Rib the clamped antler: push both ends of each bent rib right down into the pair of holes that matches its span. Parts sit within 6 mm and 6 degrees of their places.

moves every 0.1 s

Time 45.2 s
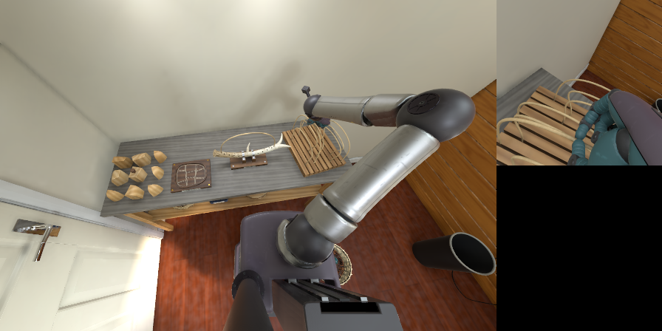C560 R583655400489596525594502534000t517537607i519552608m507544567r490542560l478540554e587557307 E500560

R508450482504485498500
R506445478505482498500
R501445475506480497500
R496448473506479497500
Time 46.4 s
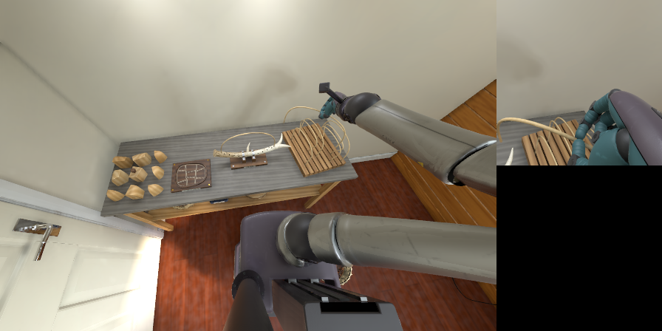C560 R570613372478592532547481586000t517537606i519552608m507545565r490543558l478541552e581538251 E500560

R465484470506478498500m500500498r499501498e550545460
R462488472506479498500e555552471
R458493475506479498500e555556485
R454500478506479497500e554558500
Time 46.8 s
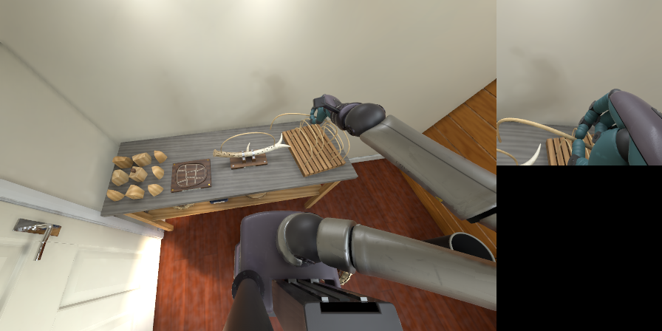C560 R556609363472590533523473594000t517537606i519552608m507545563r490543556l478541551e598554239 E500560

R451506482505479497500e552559515
R448514487505479497500t500502499i500497498m500500501r500499501l501500501e541548528
R446520492505479498500m500500503r500499502l501499502
R445527496505480498500r500499503
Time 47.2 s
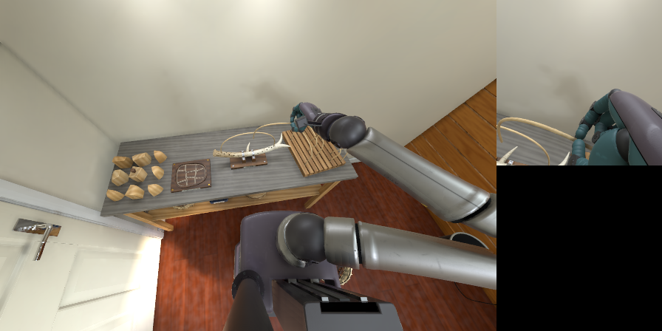C560 R538614358468589531498467594000t517537606i519552608m507544565r490542558l478541553e613571247 E500560

R446532500505482498500m500499503l501499502e506499547
R448537504504487498500e504499559
R450540508502492499500e508513574
R453542510501496500500e507531585
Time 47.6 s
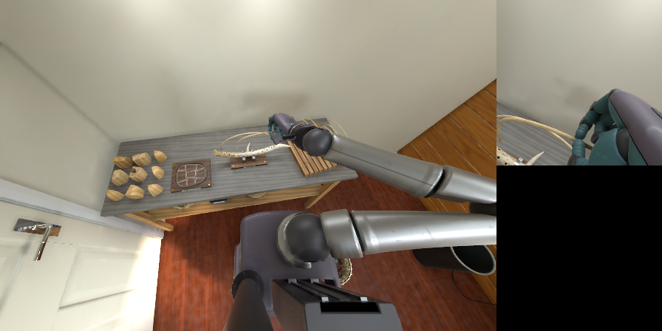C560 R520627360465589529483464592000t517537606i519552608m507543567r490542560l479540554e615572266 E500560

R456542513e503544589
R460543514e496548584
R465541514t500503499e490546573
R473534511i501496497m500501499r500500499l500501499
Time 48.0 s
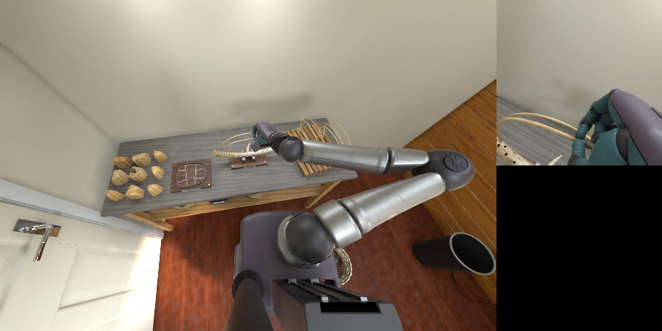C560 R506642365464589529482463591000t517537606i519552608m507543567r490542560l479540554e615588295 E500560

R482526508m500501498r500500498
R491515504t500502499i501497498m500501499r500500499
Rm500500501l500500501
Rr500500501
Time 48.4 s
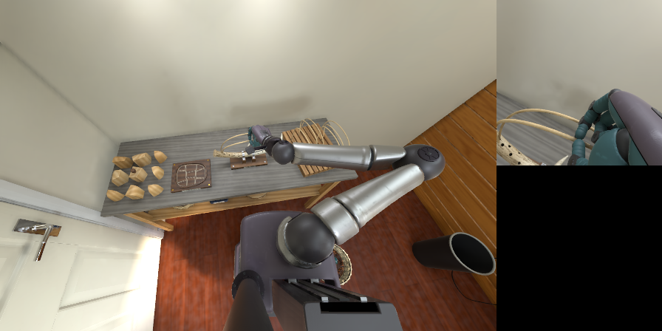C560 R503648366464589529483463591000t517537606i520552608m507544566r490542559l478541554e613595305 E500560

Rm500499502l501499501
hold
hold
R500502500500502500500
R500504501499504499500
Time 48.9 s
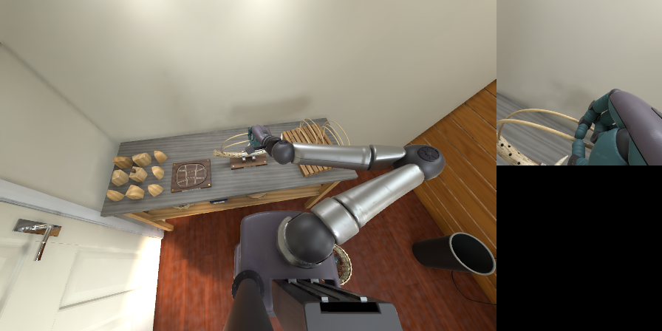C560 R503648367465589529483463591000t517537606i520552608m507543568r490542560l479540554e612595305 E500560

R500506501498505499500
R500505501498505499500
R500504500
hold
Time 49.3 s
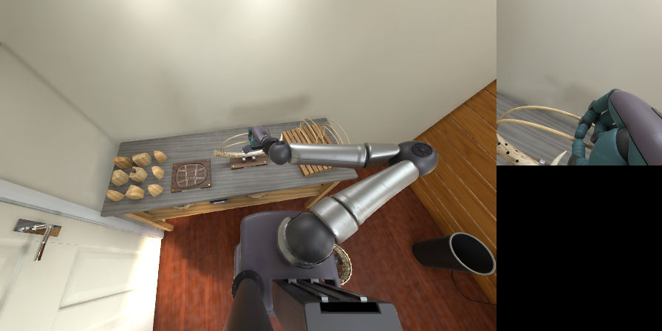C560 R503650367467590529488465593000t517537606i520552608m507543568r490542560l479540554e611596308 E500560

hold
hold
R500500499
R500502500
R499505501
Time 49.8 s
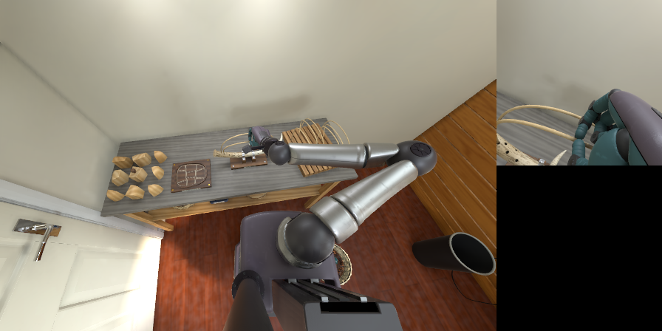C560 R503650368467590529488465593000t517537606i520552608m507543568r490542560l479540554e611596309 E500560

R499508502
R499509502e500512504
R499509502
R499509502
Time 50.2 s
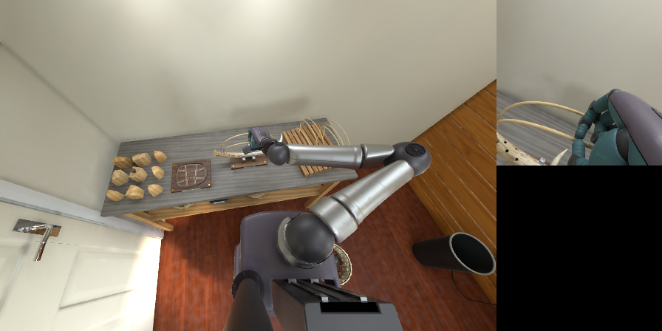C560 R503653369467590529488465593000t517537606i520552608m507543568r490542560l479540554e610599310 E500560

R499509502
R499506502
hold
hold
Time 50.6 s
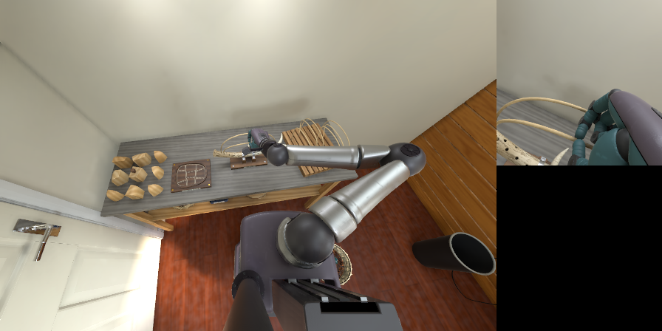C560 R503656370467590529488465593000t517537606i520552608m507543568r490542560l479540554e610601311 E500560

Rt501502500r500499501
hold
Rr500500499
Rt500501500i500499500r500501499
Rt500499500i500501500
Rt500496500i500503500
Rt500494502i500506500
Rt500491500i499512500m500500503r500499503l500500502
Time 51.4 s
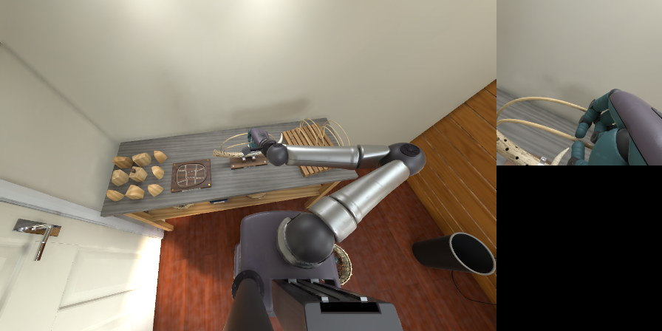C560 R502656370467590529488465593001t517534606i520555608m507543568r490542559l479540554e610601311 E500560

Rt500496500i498509500m500500505r500498503
Rt500499499m499500505r500498504
R501498498r500499503l500500502
R506490497500501500500m500500502
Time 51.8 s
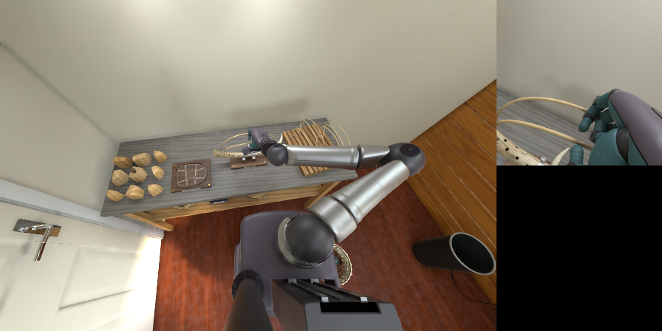C560 R503656370467590529488465593008t517530606i518564608m506543573r490540564l479540556e610601311 E500560

R514481496500503500500m500500501r500500502l500500502
R531477499499507501500e515476467
R546478504497511501500l500500501e520478456
R559482510496514502500e519481449
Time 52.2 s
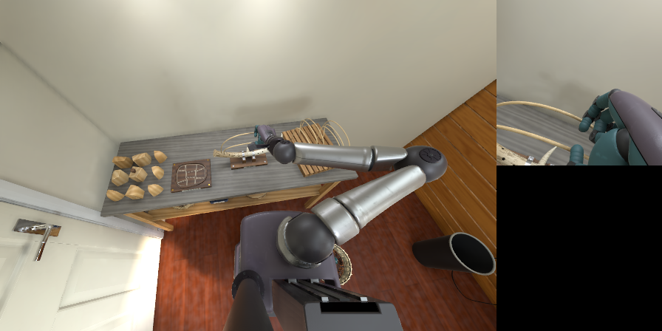C560 R512649370469590530495467594008t517530606i518564608m506543574r490540565l478540558e614594302 E500560

R563486513495516502500l500499501e517482450
R565491515495519503500e513485455
R564494515495520503500e509487461
R564497517495521503500l501500500e505490469
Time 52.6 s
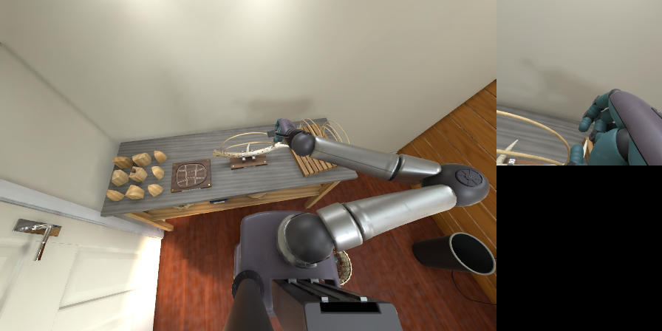C560 R534646375472591531516473595008t517530606i518564608m506543574r490540566l478539559e619589285 E500560

R563498517494521503500e503491475
R562500518494522503500e501492483
R561501518494523502500e501494489
R560504518494523502500e500496495
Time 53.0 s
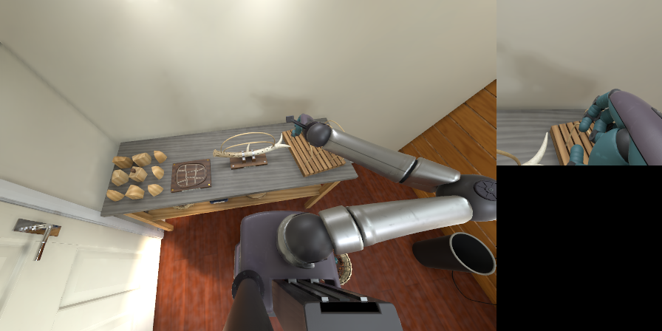C560 R557646382477592531542480589008t517530606i518564608m506543574r490540566l479539559e620586278 E500560

R559505518494522503500e500498498
R559506519494522503500e499499503
R559507519495522503500e499502507
R559509519494523502500e499503511
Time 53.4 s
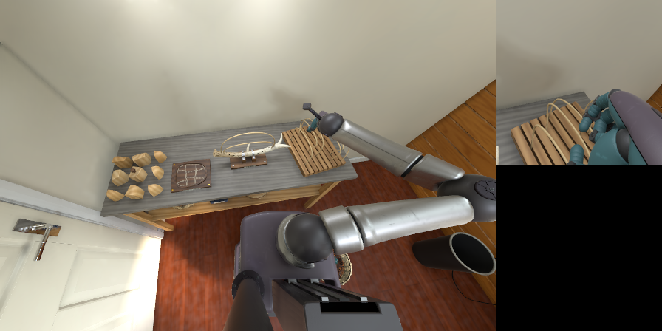C560 R578648388481594530565489575008t517530606i518564608m506543574r490540566l479539559e620586278 E500560

R560510519494523502500e498504515
R561512520494522502500e498506517
R561514520495521502500e498509518
R561517520495520502500e498512520
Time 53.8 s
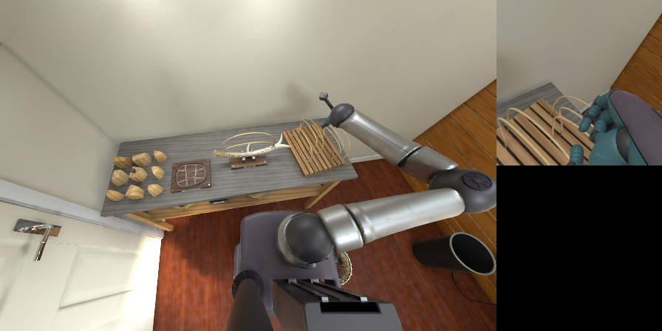C560 R600652395486595527583496556008t517530606i518564608m506543574r490540566l479539559e619588283 E500560

R559519519495519502500e498515522
R556522518496517502500e498518523
R552524517497515502500
R542523513497512501500
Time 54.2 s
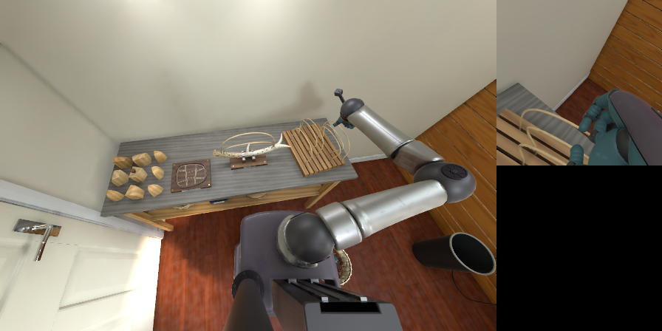C560 R620660402489596525593502537008t517530606i518564608m506543574r490540566l479539559e619594291 E500560

R531519509498509501500
R517511505
hold
hold
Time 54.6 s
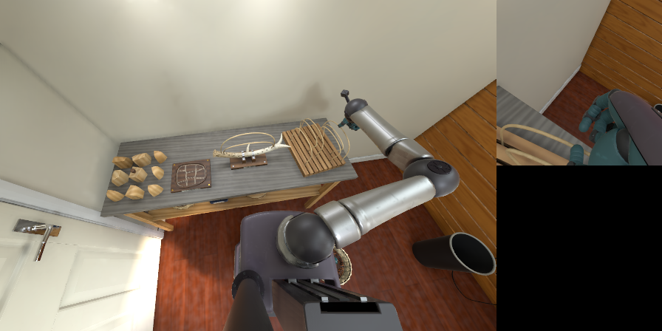C560 R629666405489597524595504529008t517530606i518564608m506543574r490540566l479539559e618598295 E500560

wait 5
R498498499
hold
hold
R499499499
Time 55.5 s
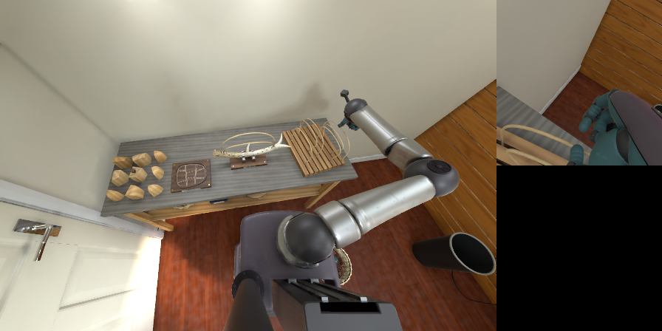C560 R629665405490597524596503529008t517530606i518564608m506543574r490540566l479539559e618598295 E500560

hold
R500504499
R499512499
R498520498
R497522498
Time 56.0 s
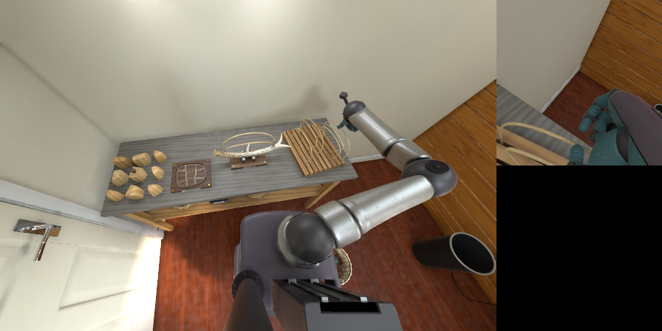C560 R629669405490597524596503529008t517530606i518564608m506543574r490540566l479539559e618599296 E500560

R497517498
R498509498
hold
hold
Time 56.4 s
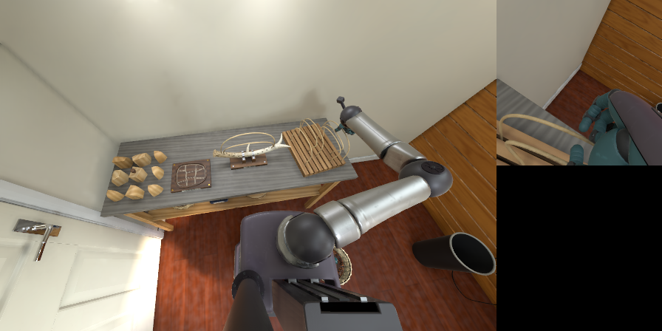C560 R628674404490597524595503530008t517530606i518564608m506543574r490540566l479539559e618601296 E500560

R499499499
hold
Rt500505500i500495500
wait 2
Ri501495500
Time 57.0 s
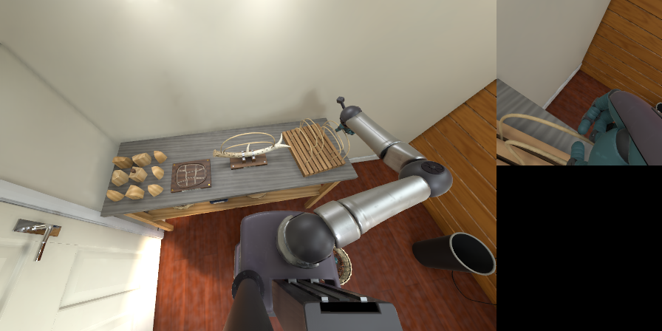C560 R628674404490597524595503530002t517534606i518560608m506543574r490540566l479539559e618601296 E500560

Rt500501500i501495500
Rt500497500i501495500
Rt500496500i500495500
Rt500500499i500499499
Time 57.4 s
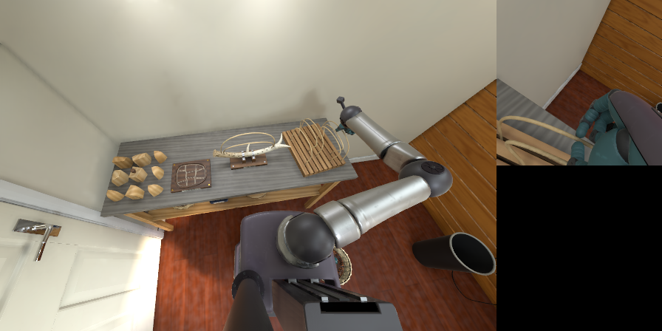C560 R628674404490597524595503529001t517533606i519554608m506543574r490540566l479539559e618601296 E500560

Rt500504499i500498498m500500498r500501498l500500499
Rt500504501i500498500m500500501r500500501l500500501
Rt500504501r500500501l500500501
Rt500499501i500501501l500500501
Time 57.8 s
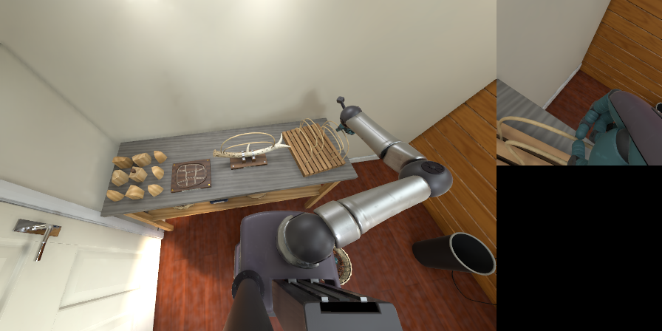C560 R628674405490597524595503530000t517536607i519553608m506543574r490540566l479539560e618601296 E500560

Rt500501498i500499498m500501499r500500499l500500499
Rt501503497i501496497m500500497r500500497l500500497
R499495499i501496498l501500497e501503498
R499486499t500503499m500500497r500500497e501499496
R499479499t500504499m500500497r500500497l501501498e500493497
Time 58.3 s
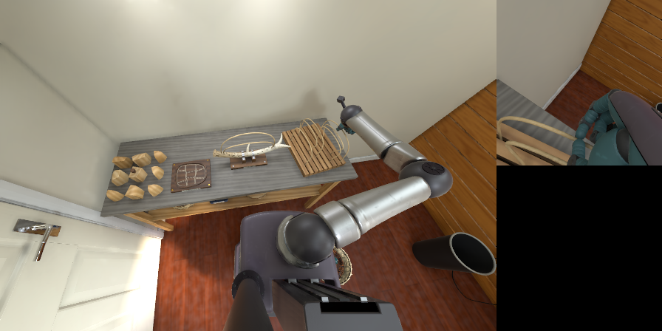C560 R628672404489597524596503529000t518537605i520552607m506543571r490540563l479539557e618601296 E500560

R500474499i500496498m500500497l500500498
R500474500m500500497r500500497l500500498
R500475499m500500497r500500497l500500498
R499481499
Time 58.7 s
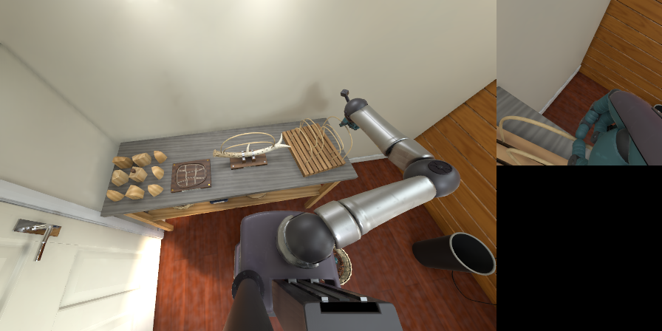C560 R628664405489597524596503529000t517537606i519552608m506543567r490540560l479540554e618597295 E500560

Rm500500497r500501498l500501498
hold
hold
R496486498501499500500m500501498r499501498l500501498
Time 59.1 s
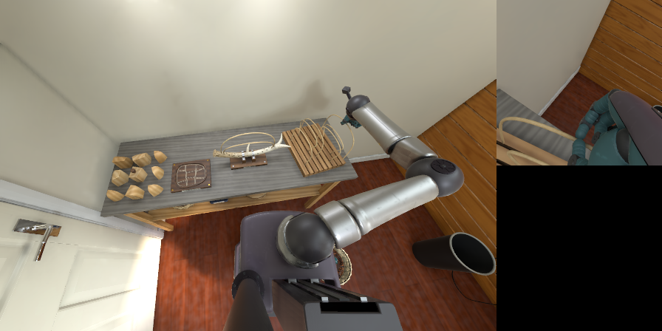C560 R628661405490597524595503530000t517537606i519552608m507543565r491541558l479540552e617595295 E500560

R493472497500498500500
R488456496500495500500
R483447495499492501500m500501499r500502499e497478491
R477442496499489501500e496477490
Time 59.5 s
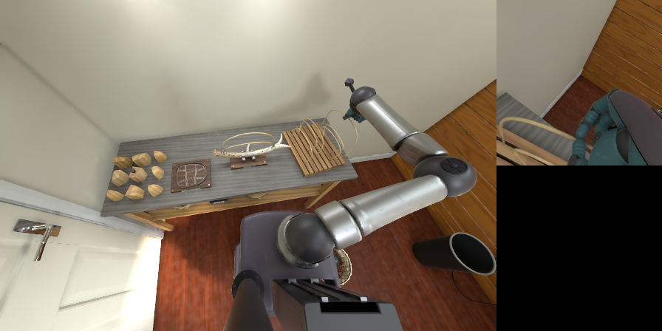C560 R625649404488597523594503534000t517537606i519552608m507545563r490542556l478541551e617589292 E500560

R472441496498487501500e495478491
R465444497498485501500
R460447498498484501500
R453453500498483502500
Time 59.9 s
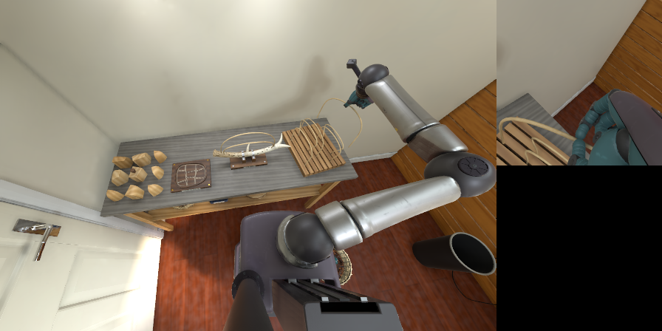C560 R614629403483597519587505550000t517537606i519552608m507545562r490543556l478541551e615581289 E500560

R449459501498482502500
R444466503498482502500
R441471504498481502500
R438477505498481502500e490496518
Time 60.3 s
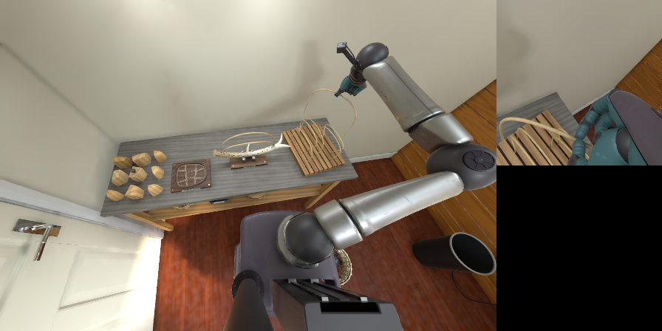C560 R595616404478597512574509567000t517537606i519552608m507545562r490543556l478541551e611576292 E500560

R437482505498480502500e490499521
R436488505498480502500e490502523
R435492505498480502500e488502525
R434497505497480502500e487504527
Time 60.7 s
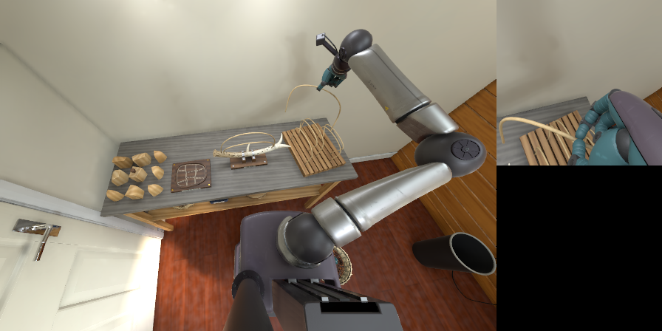C560 R573611406474597503555512583000t517537606i519552608m507545562r490543556l478541551e608576299 E500560

R434500504497480502500e485505529
R435504503498480502500i501495497e485507529
R435508502498480502500e484509529
R436513501498480502500e484511529
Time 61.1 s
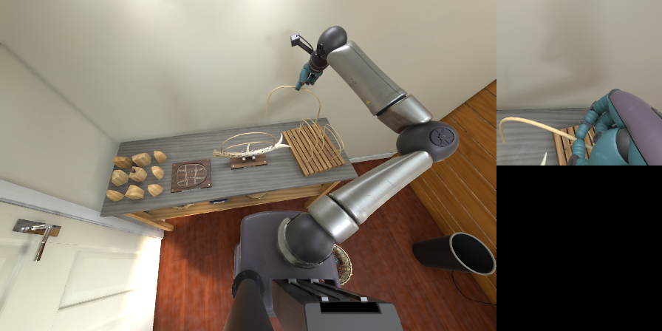C560 R550612407473596494533516593000t517537606i519552608m507545562r490543556l478541551e603578309 E500560

R436517500498481502500e483513530
R438522497498482502500e483515528
R440525495498482501500e483516527
R443530492498483501500
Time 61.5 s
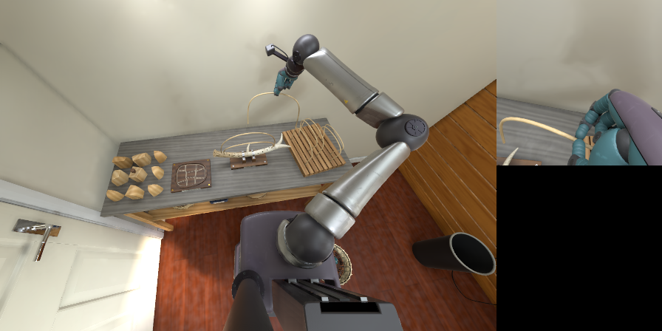C560 R528620406473595485511519598000t517537606i519552608m507545562r490543556l478541551e597582319 E500560

R446534490499484501500
R450539486499485502500
R454542484499486502500
R460543481499488502500
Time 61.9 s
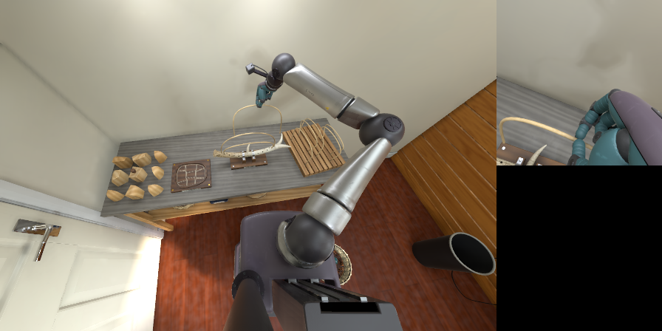C560 R510633402476594478492521598000t517537606i519552608m507545562r490543556l478541551e592589327 E500560

R466542479499491501500
R475535480
R483525483
R492514489
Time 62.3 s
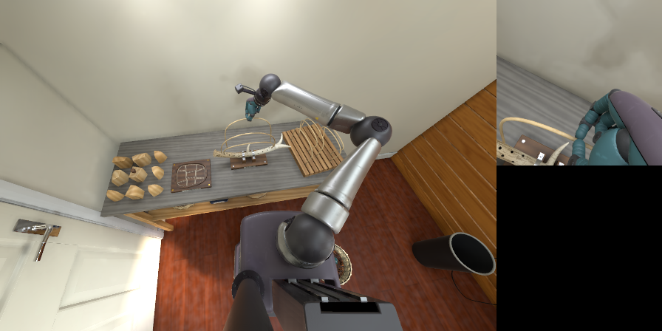C560 R499646396477594475484521596000t517537606i519552608m507545562r490543556l478541551e591594330 E500560

hold
hold
R501499499500499500500
hold
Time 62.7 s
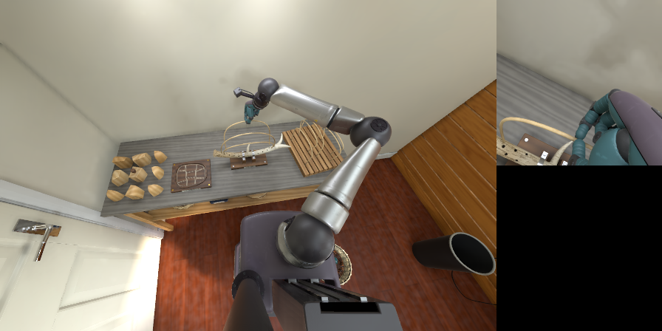C560 R499648395477594475484522596000t517537606i519552608m507545562r490543556l478541551e591595330 E500560

R500499499
R500500499
R500503499499501500500
R501506499498501500500
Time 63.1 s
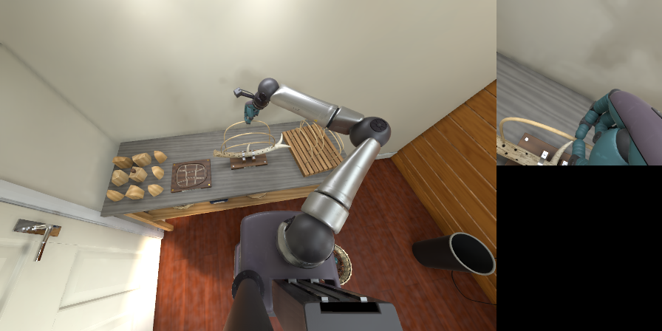C560 R499649395477594474484522596000t517537606i519552608m507545562r490543556l478541551e590595330 E500560

R501508499
R501507499498500500500t500503500i501495496
hold
R500502498
